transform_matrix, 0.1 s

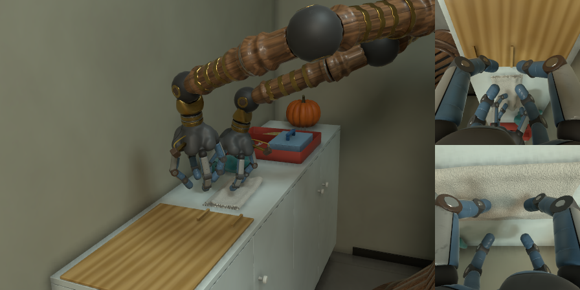R 705 221 814, 27 0 -96, 67 72 19, 85, tips 0 -52 179, 53 0 179, 0 52 179, -52 0 179. L 676 457 898, 0 -18 -98, 70 70 -12, 52, tips 0 36 179, 36 0 179, 0 -36 179, -35 0 179. Base. Camera 56 1579 1391, 43 -85 -29, -90 -44 -4
right matrix: -0.690 0.670 0.272 0.705 0.697 0.717 0.002 0.221 -0.194 0.191 -0.962 0.814; gripper: 0.085; thumb: 0.000 -0.052 0.179; index: 0.053 0.000 0.179; middle: 0.000 0.052 0.179; ring: -0.052 0.000 0.179
left matrix: -0.714 0.700 0.003 0.676 0.689 0.703 -0.178 0.457 -0.127 -0.125 -0.984 0.898; gripper: 0.052; thumb: 0.000 0.036 0.179; index: 0.036 0.000 0.179; middle: 0.000 -0.036 0.179; ring: -0.035 0.000 0.179
base: 0.000 0.000 0.000

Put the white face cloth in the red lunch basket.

right matrix: -0.691 0.669 0.274 0.705 0.697 0.717 0.005 0.222 -0.193 0.194 -0.962 0.798
left matrix: -0.714 0.700 0.003 0.676 0.689 0.703 -0.178 0.457 -0.127 -0.125 -0.984 0.897; ring: -0.036 0.000 0.179
